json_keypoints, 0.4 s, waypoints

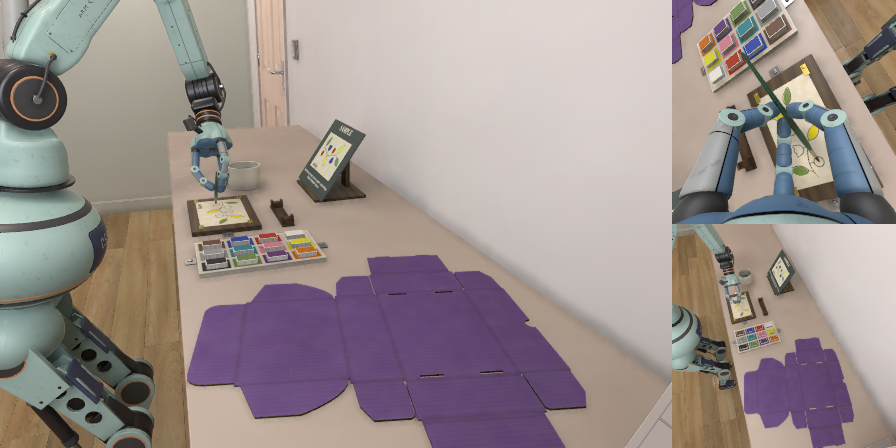R 317 42 86, 0 -65 -76, -48 66 -57, 10, tips 0 -13 146, 10 6 145, -12 7 146. Base. Camera 237 -1127 418, 28 89 -35, 96 -30 0
{"arm": {"points": [316.9, 120.1, 177.0, 324.1, 31.9, 94.6, 309.9, 51.6, 77.6], "thumb": [0.0, -13.2, 146.4], "index": [10.3, 5.8, 145.3], "middle": [-11.5, 6.7, 146.5]}, "base": [0.0, 0.0, 0.000]}

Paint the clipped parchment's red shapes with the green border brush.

{"arm": {"points": [317.6, 119.2, 174.1, 322.5, 34.2, 88.9, 312.9, 47.5, 77.5], "thumb": [0.0, -12.0, 145.8], "index": [6.0, 3.4, 143.0], "middle": [-9.4, 7.5, 145.9]}, "base": [0.0, -0.2, 0.000]}
